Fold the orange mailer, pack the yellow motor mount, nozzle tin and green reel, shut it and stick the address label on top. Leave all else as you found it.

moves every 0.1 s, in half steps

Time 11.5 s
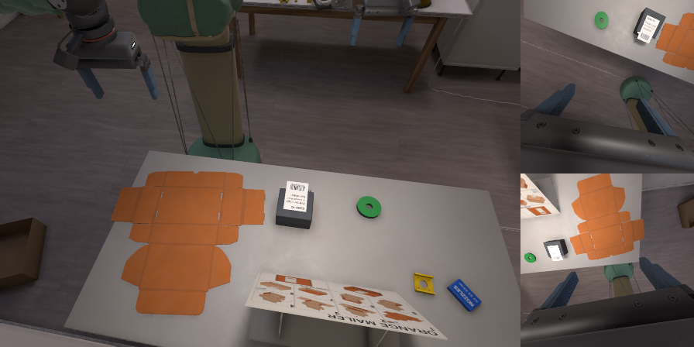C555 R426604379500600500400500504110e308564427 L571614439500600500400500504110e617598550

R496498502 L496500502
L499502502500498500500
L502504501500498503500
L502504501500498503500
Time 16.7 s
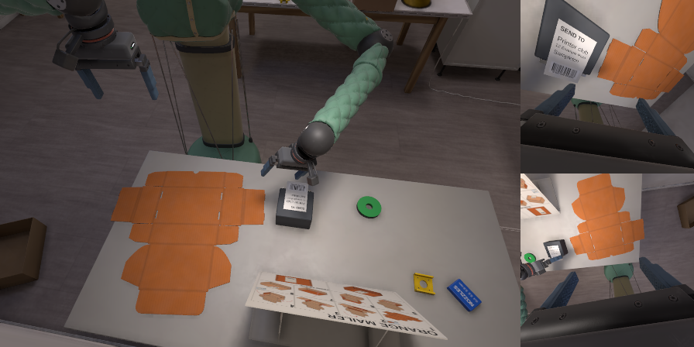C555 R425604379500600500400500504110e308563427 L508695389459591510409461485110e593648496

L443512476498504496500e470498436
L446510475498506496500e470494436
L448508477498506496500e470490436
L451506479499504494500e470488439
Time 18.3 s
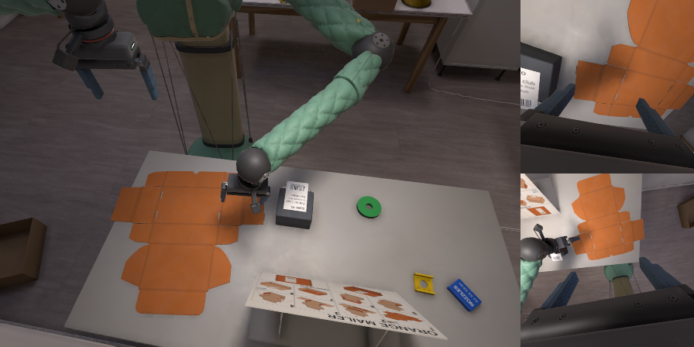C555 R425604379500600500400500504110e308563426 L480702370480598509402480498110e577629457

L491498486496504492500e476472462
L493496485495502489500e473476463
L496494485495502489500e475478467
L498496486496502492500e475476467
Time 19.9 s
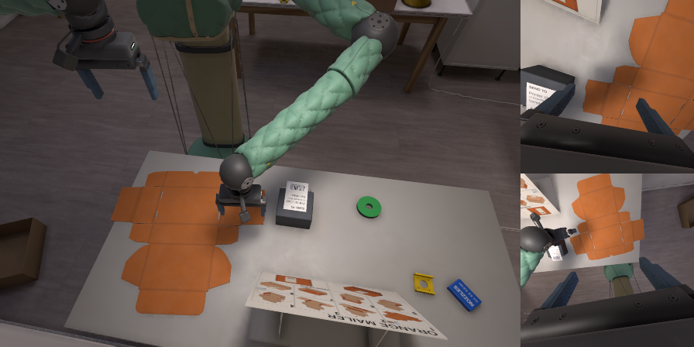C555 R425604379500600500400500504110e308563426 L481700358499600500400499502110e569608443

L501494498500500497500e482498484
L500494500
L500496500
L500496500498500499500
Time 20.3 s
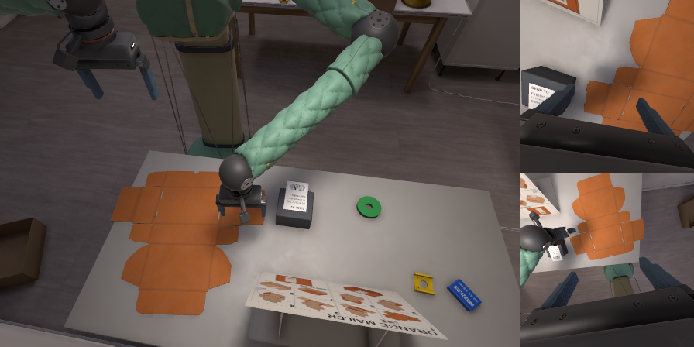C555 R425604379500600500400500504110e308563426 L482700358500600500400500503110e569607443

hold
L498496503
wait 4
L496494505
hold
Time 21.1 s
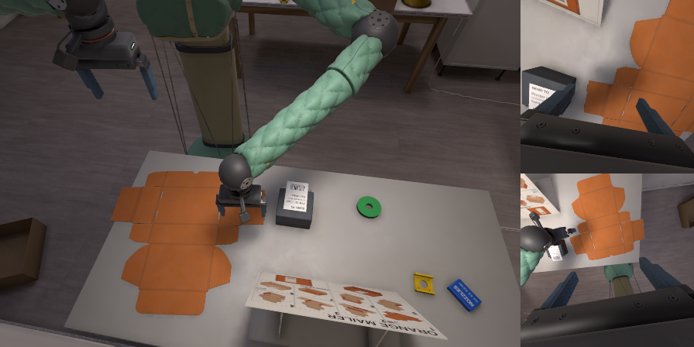C555 R425604379500600500400500504110e308563426 L481700358500600500400500503110e569606443

hold
hold
R487518501500500500460 L498502503500500500460
R478542496500500500460 L496508502500500500460
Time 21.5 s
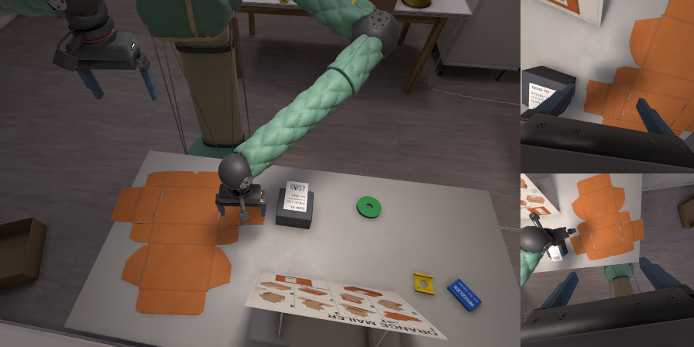C555 R425606379500600500400500504110e308564427 L481700358500600500400500503110e569607443

R467564491500500500460 L496512502500500500460
R461578489500500500460 L496514502500500500460
R454590489500500500460 L498516503500500500460
R454592489498500499460 L498516503500500500460
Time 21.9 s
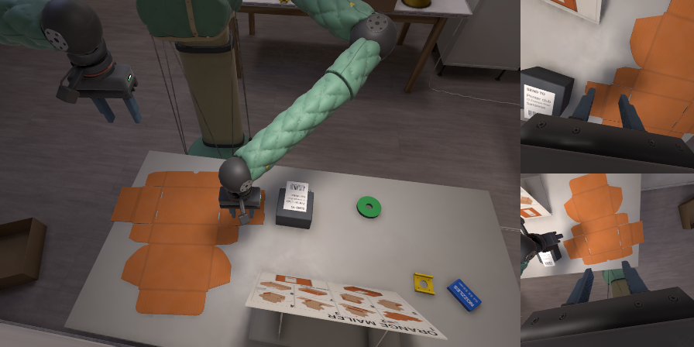C555 R417622376500600500400500504041e302573428 L481703358500600500400500503033e568608442

R454592489498500499460e478552506 L496518502500500500467
R455594487 L496520502
R455592487 L496524502e478518486
R455594487 L496524502e478514486
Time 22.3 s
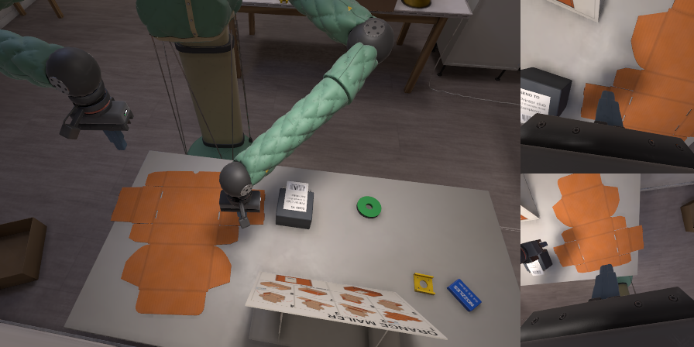C555 R408642373500600500400500504000e295583431 L481708358500600500400500503000e567611442

R455594487 L495528504
R452594487500498500500 L495528504
R454592489 L496528502
R457592488 L497526500
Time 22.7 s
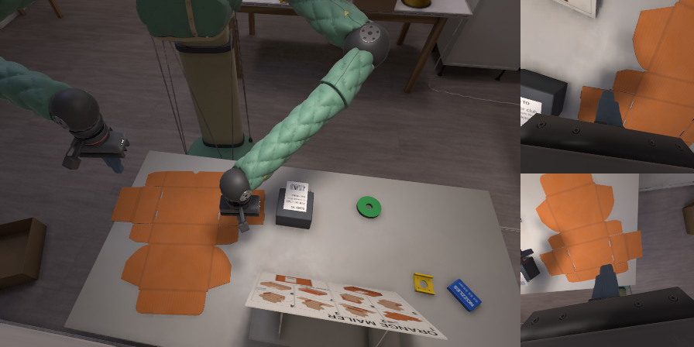C555 R399662370500600500400500503000e290593434 L480715358500600500400500503000e565614441

R455592487 L498526503
R453592486 L496526505
R454594489 L498524503
R455596487 L496524502
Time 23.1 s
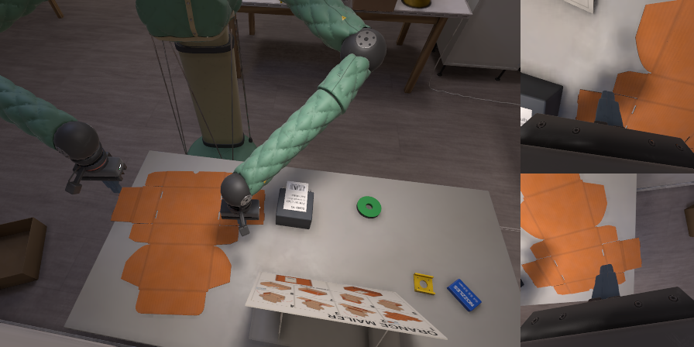C555 R390683367500600500400500503000e286603437 L480721358500600500400500503000e564617441

R455590487e505544504 L496522502
R455590487 L496520502
R457590488 L498518503e476514485
R457594488 L498516503
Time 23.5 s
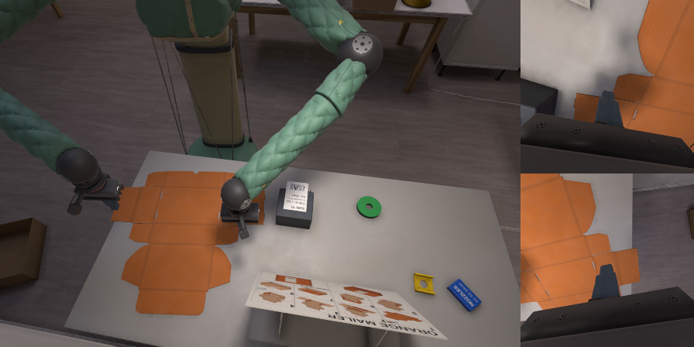C555 R381703363500600500400500503000e285611439 L479726358500600500400500503000e562619440

R463590490 L499512502
R471584492 L499512502
R482582494 L499512502
R491574499 L499510502
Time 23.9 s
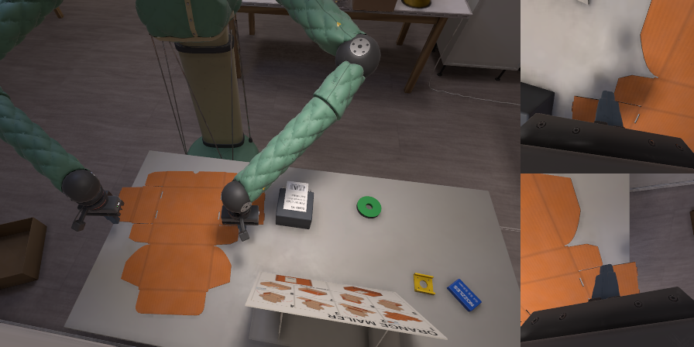C555 R375722361500600500400500503000e286620441 L479730358500600500400500503000e561621440

R497560500 L499508502
R500542503 L498506503
R502520501 L498502503
R500506503
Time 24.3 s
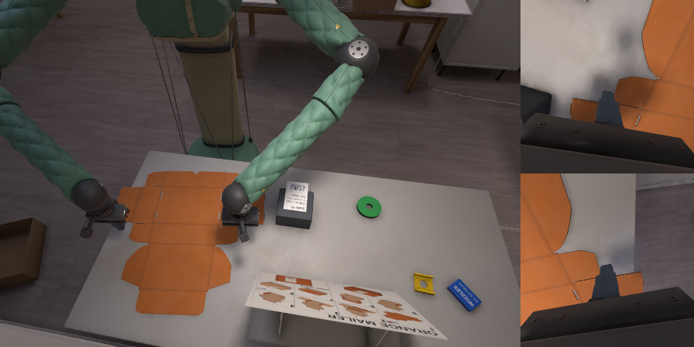C555 R375732361500600500400500503000e288626441 L479732358500600500400500503000e561622440

hold
hold
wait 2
R499496504
R498494506
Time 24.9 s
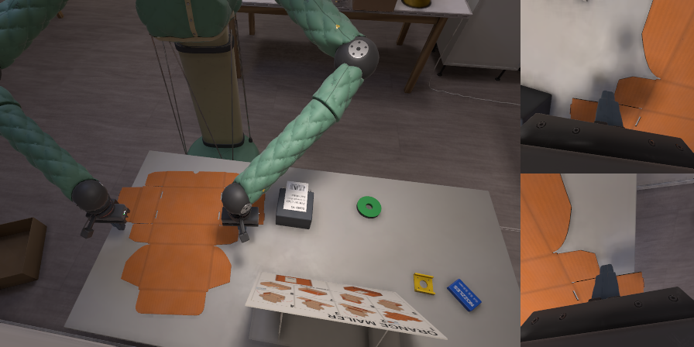C555 R375732361500600500400500503000e288626441 L479732358500600500400500503000e561622440

hold
R499496502
hold
R499500502 L499500502
R500512503 L499510502
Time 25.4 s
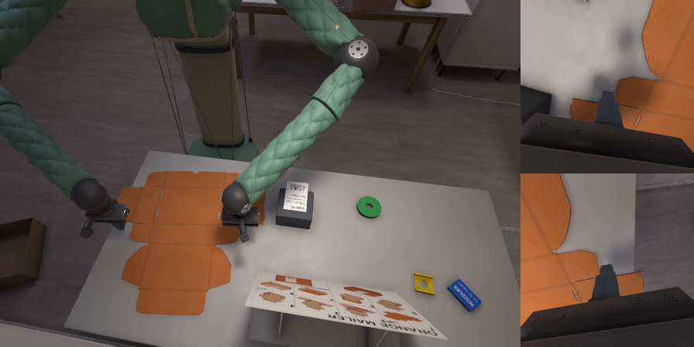C555 R374732361500600500400500503000e288626441 L479732358500600500400500503000e561622440

R502524501500498500500 L498522503
R502530501 L498528503
R501528498 L496526505
R502520501 L496518502
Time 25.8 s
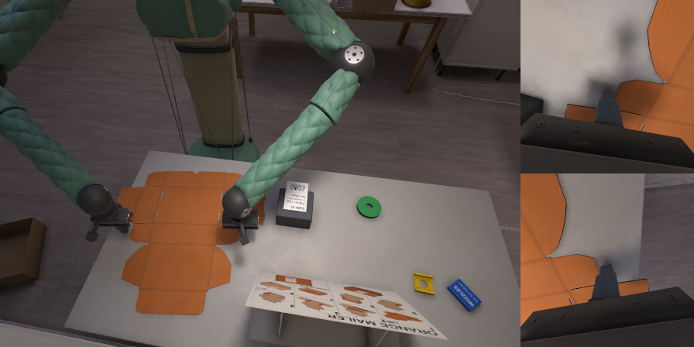C555 R375738361500600500400500502000e290629440 L478738358500600500400500503000e559625440

R502514504 L496512502
R500506503 L499506502
hold
hold
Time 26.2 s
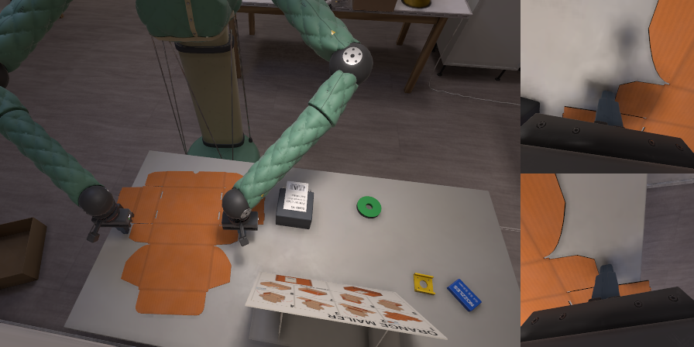C555 R375739361500600500400500502000e291630440 L478739358500600500400500503000e558626439

R503502502 L496498502e479504487
R508500503 L492498504
R513498502 L486498502
R518498503 L485496504
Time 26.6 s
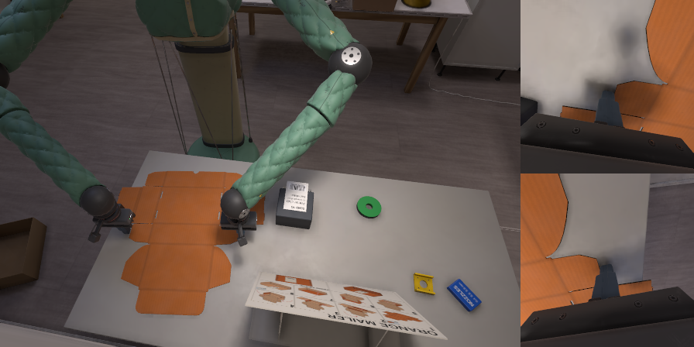C555 R377739361500600500400500502000e292630440 L477739358500600500400500503000e557626439

R513492502 L486490502500500500500
R510484503 L490482503
R510474503 L489474505
R509470504 L486470505
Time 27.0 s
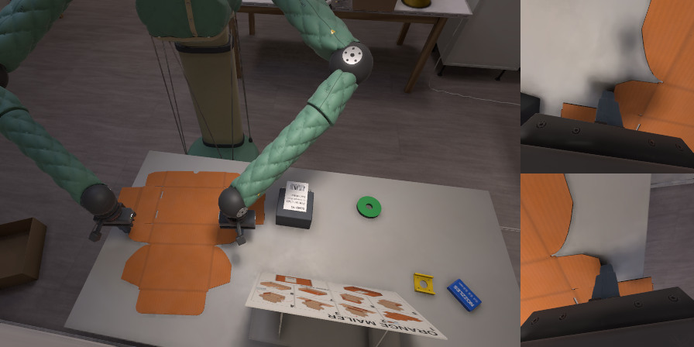C555 R378737361499600500400499502000e292629439 L476737358501600500400501502000e557625439

R502478504 L480478503
R492488501 L473488503
R480496500 L463494503
R474496501 L459496502
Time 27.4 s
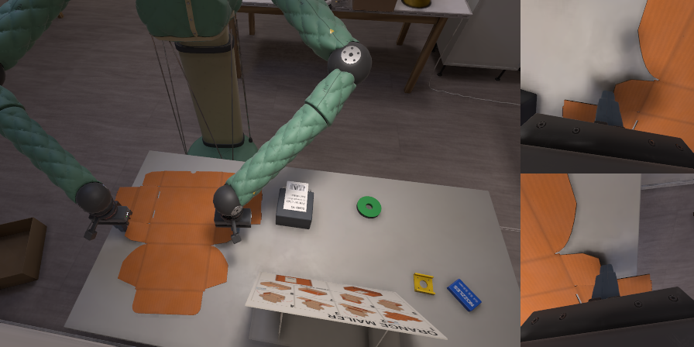C555 R374735361499600500400499502000e290627440 L472735358501600500400501502000e556624437

R476496502 L460496503
R485494504 L468494504e470508483
R500482503e509496491 L472480504e475498484
R513466502 L475466504
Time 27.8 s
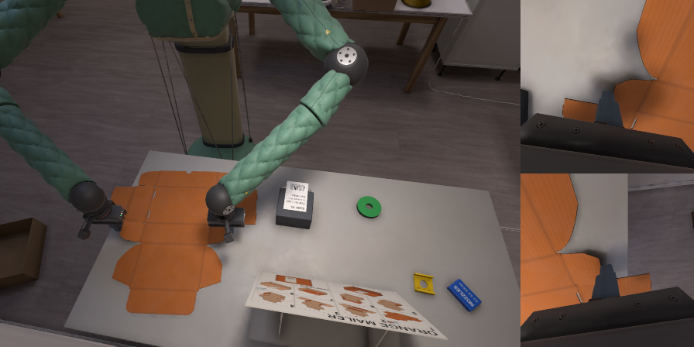C555 R371733361499600500400499502000e287626441 L468733358501600500400501502000e554624435

R524458500 L472462504
R523466502 L475468504
R503482502 L496482502
R478500503 L519500501
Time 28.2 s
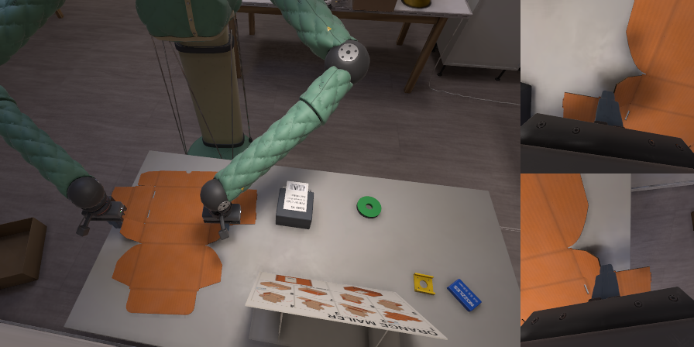C555 R373728361500600500400500502000e287623441 L466728359500600500400500502000e553621435

R466524502 L529524501
R473536503 L523538502
R486530502 L515530503
hold
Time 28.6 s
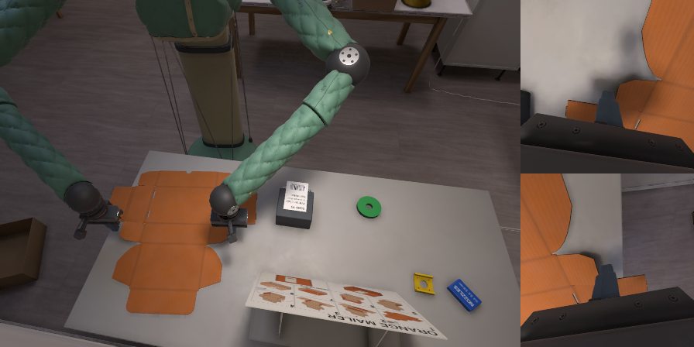C555 R368734361500600500400500502000e285626443 L470735359500600500400500502000e555625437

hold
hold
hold
hold
R500514503 L499514502e475510487
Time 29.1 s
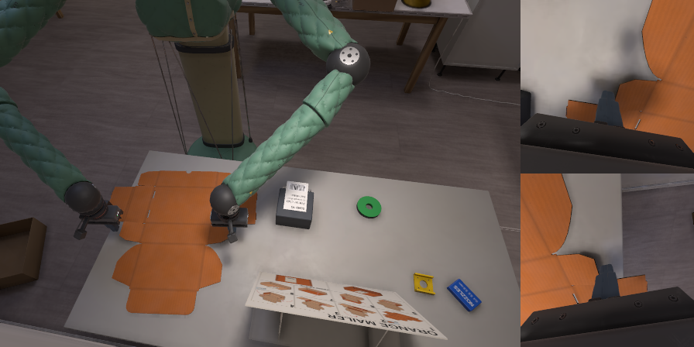C555 R368734361500600500400500502000e285626443 L470735359500600500400500502000e555625437

R502528504 L499528502e471516486
R504524505 L496522502e473522490
R506506502 L493508502
R510494503 L490496503
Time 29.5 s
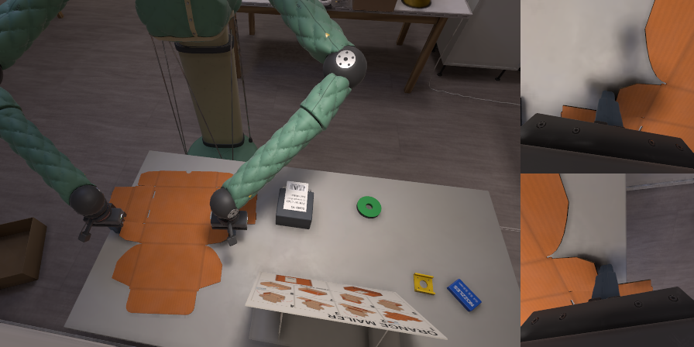C555 R369739361500600500400500502000e287628442 L469739359500600500400500502000e553626436

R512490504 L489490505
R513478502 L488478503
R513468502 L486468502
R519458501 L479458502
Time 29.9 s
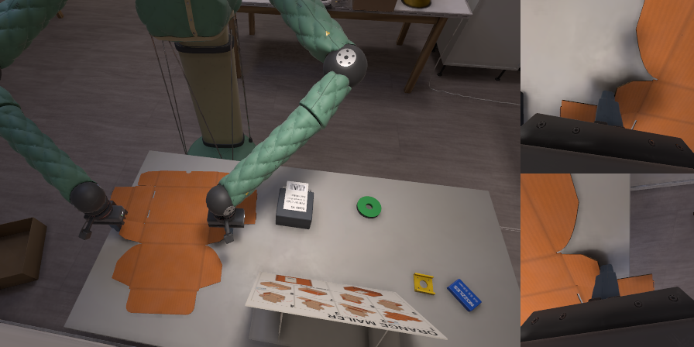C555 R372734361500600500400500502000e287626442 L467735359500600500400500502000e553625436

R526456502 L473454503
R534456500 L463454503
R543458502 L458460504e468492476
R552466501 L449466505e458494472
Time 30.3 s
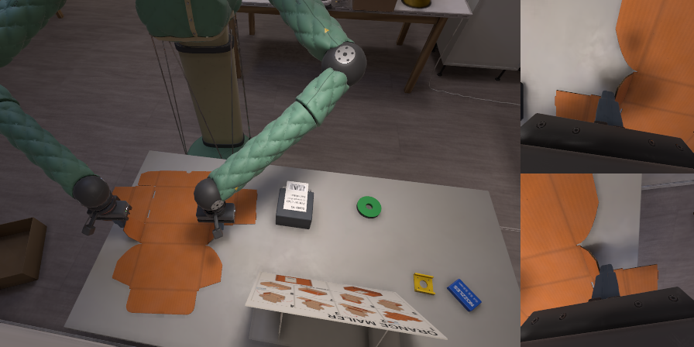C555 R379726361500600500400500502000e289623439 L459726359500600500400500503000e551622434

R557474500 L443474503
R559488501499500494500 L439488502501500506500
R559502501498500489500 L438502504499500512500
R553518502499500484500 L445516504500500517500
